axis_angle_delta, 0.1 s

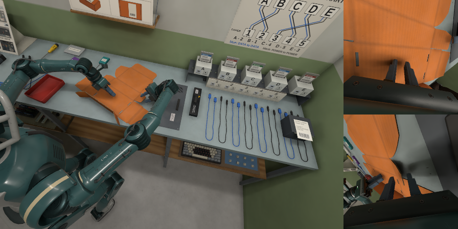R 597 -94 38, -25 65 -72, 3 -74 -68, 32. L 509 83 21, 19 -43 -88, -9 -90 42, 19. Base. Camera 210 -493 779, 46 25 -86, 59 -81 8

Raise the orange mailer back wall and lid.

right position: -0.2 1.7 -0.6; rotation: -0.02 0.79 0.62 3.2
left position: -0.2 -0.1 -1.2; rotation: 0.19 0.97 -0.13 1.1; gripper: 2.0
base: 0.0 0.0 0.0
